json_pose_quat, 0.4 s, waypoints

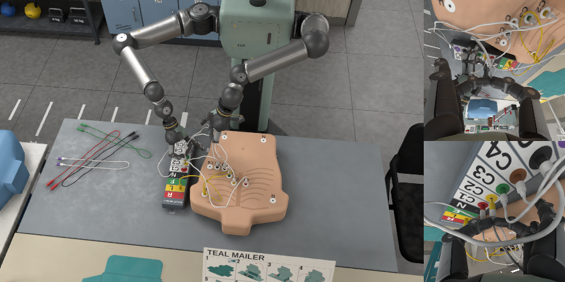R 575 -248 90, 36 38 -85, -72 69 0, 0, tips 0 -11 130, 23 78 145, 0 7 132, -23 77 145. L 580 -134 246, 12 -33 -94, 97 26 4, 0, tips 0 2 128, 23 -87 142, 0 -13 129, -23 -77 146. Base. Camera 1559 21 1571, -59 -9 -81, -13 99 -2
{"right": {"position": [0.575, -0.248, 0.090], "rotation": [0.248, -0.376, 0.886, 0.107], "gripper": 0.000, "thumb": [0.000, -0.011, 0.130], "index": [0.023, 0.078, 0.145], "middle": [0.000, 0.007, 0.132], "ring": [-0.023, 0.077, 0.145]}, "left": {"position": [0.580, -0.134, 0.246], "rotation": [0.150, 0.603, 0.778, -0.094], "gripper": 0.000, "thumb": [0.000, 0.002, 0.128], "index": [0.023, -0.087, 0.142], "middle": [0.000, -0.013, 0.129], "ring": [-0.023, -0.077, 0.146]}, "base": [0.000, 0.000, 0.000]}

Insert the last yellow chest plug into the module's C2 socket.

{"right": {"position": [0.575, -0.248, 0.083], "thumb": [0.000, -0.004, 0.125], "middle": [0.000, -0.004, 0.125]}, "left": {"position": [0.580, -0.133, 0.242], "rotation": [0.151, 0.602, 0.778, -0.093], "thumb": [0.000, -0.009, 0.120], "index": [0.023, -0.089, 0.140], "middle": [0.000, 0.005, 0.118]}}
